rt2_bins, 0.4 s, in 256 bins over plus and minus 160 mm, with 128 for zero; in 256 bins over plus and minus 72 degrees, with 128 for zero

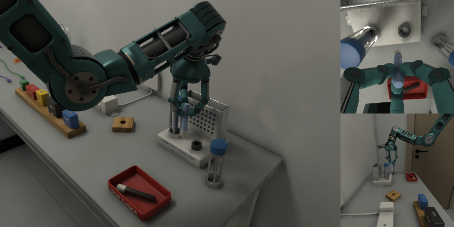R 445 264 1003, -2 -2 -100, 12 -99 1, 8, tips 0 -11 151, 11 6 151, -11 7 151. Base. Camera 355 -341 1352, 7 86 -51, 100 -6 4

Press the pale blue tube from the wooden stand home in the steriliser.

0 156 135 111 128 128 129 188 128 128 128 128 128 128 128 128 128 128 128 128
